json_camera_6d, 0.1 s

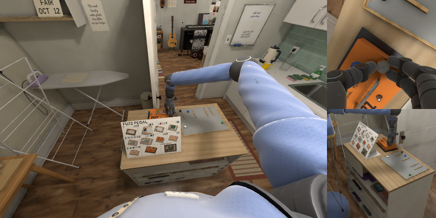R 52 35 1053, 0 68 73, 54 61 -57, 19, tips 0 -21 175, 15 20 176, -15 20 176. Base. Camera 873, 0 -68 -73
{"arm": {"position": [0.052, 0.035, 1.053], "rotation": [0.839, -0.397, 0.372, 0.544, 0.611, -0.575], "gripper": 0.019, "thumb": [0.000, -0.021, 0.175], "index": [0.015, 0.020, 0.176], "middle": [-0.015, 0.020, 0.176]}, "base": [0.000, 0.000, 0.000]}

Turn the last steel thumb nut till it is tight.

{"arm": {"position": [0.052, 0.036, 1.053], "rotation": [0.693, -0.525, 0.494, 0.721, 0.504, -0.475], "gripper": 0.016, "thumb": [0.000, -0.021, 0.175], "index": [0.015, 0.019, 0.176], "middle": [-0.015, 0.018, 0.176]}, "base": [0.000, 0.000, 0.000]}
